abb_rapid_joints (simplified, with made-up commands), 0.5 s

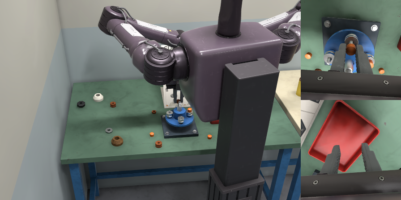R joints 104 55 -122 139 -70 -11 51, 296 -197 112, 1 0 -100, -88 -47 -1, 37. L joints 103 20 -115 120 -66 1 -5, 341 50 120, -1 0 -100, -21 -98 0, 17. Torso joints 801. Base. Camera -929 546 1047, 79 -23 -56, -29 -96 -2
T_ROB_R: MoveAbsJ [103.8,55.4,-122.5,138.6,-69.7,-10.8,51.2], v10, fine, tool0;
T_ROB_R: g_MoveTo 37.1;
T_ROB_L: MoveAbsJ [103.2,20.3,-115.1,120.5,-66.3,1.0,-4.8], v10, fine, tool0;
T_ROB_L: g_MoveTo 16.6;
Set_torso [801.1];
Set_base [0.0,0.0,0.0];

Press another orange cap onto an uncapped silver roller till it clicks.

T_ROB_R: MoveAbsJ [103.7,55.3,-122.5,138.5,-69.7,-10.7,51.2], v10, fine, tool0;
T_ROB_L: MoveAbsJ [100.0,19.5,-117.5,118.3,-64.2,-2.5,-6.6], v50, fine, tool0;
T_ROB_L: g_MoveTo 0.0;
Set_base [-0.1,0.1,0.0];
